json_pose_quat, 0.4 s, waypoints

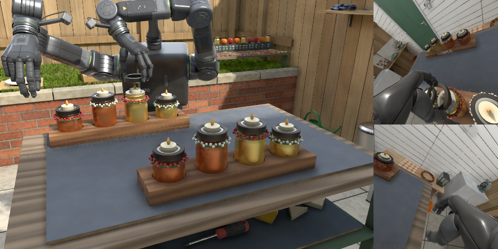R 657 -270 1078, 2 0 -100, 99 12 2, 48, tips 15 15 124, 24 79 126, 7 78 125, -10 40 66, -21 39 59. L 418 -43 1057, 1 1 -100, -50 -86 -2, 67, tips 15 -6 125, 24 -87 126, 7 -88 125, -10 -43 56, -22 -42 51. Base. Camera 1468 107 1290, -93 2 -36, 2 100 0
{"right": {"position": [0.657, -0.270, 1.078], "rotation": [0.006, 0.664, 0.747, 0.007], "gripper": 0.048, "thumb": [0.015, 0.015, 0.124], "index": [0.024, 0.079, 0.126], "middle": [0.007, 0.078, 0.125], "ring": [-0.010, 0.040, 0.066], "little": [-0.021, 0.039, 0.059]}, "left": {"position": [0.418, -0.043, 1.057], "rotation": [0.008, -0.965, 0.261, -0.004], "gripper": 0.067, "thumb": [0.015, -0.006, 0.125], "index": [0.024, -0.087, 0.126], "middle": [0.007, -0.088, 0.125], "ring": [-0.010, -0.043, 0.056], "little": [-0.022, -0.042, 0.051]}, "base": [0.000, 0.000, 0.000]}

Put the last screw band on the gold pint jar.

{"right": {"position": [0.657, -0.271, 1.078]}, "left": {"position": [0.419, -0.045, 1.048], "rotation": [-0.014, -0.965, 0.261, 0.004], "gripper": 0.051, "thumb": [0.017, -0.039, 0.120], "index": [0.023, -0.070, 0.124], "middle": [0.007, -0.071, 0.122], "ring": [-0.011, -0.042, 0.056], "little": [-0.021, -0.041, 0.051]}}
